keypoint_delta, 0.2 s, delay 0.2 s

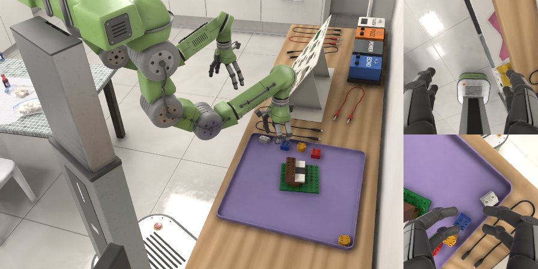R 185 1016 1187, -8 100 -3, -31 1 95, 40, tips 18 -28 131, 18 28 131, -18 28 131, -18 -28 131. L 20 961 1521, 0 100 0, 68 0 -74, 126, tips 18 74 147, 18 -74 147, -18 -74 147, -18 74 147. Base. Camera 1068, -6 64 77, 100 9 0

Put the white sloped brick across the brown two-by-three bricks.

R460500527525498493461497460t500500500i500500500m500500500r500500500 L500500500500500500500501500 B500500500
